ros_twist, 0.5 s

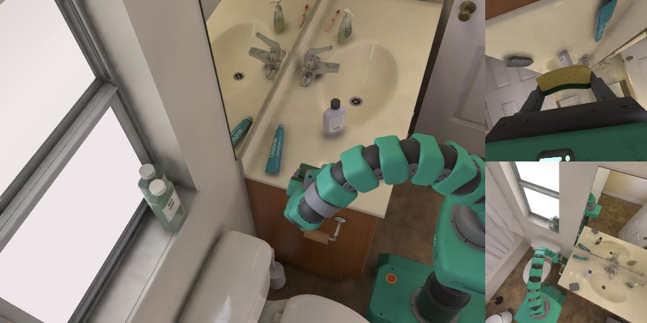R 552 8 529, 12 -86 -50, 99 7 12, 78. Camera 312 770 1759, 32 -49 -81, -91 -39 -12

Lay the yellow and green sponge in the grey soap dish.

twist: {linear: {x: -0.108, y: -0.161, z: -0.055}, angular: {x: 0.10, y: 0.07, z: -0.70}}
gripper: {position: 0.076}
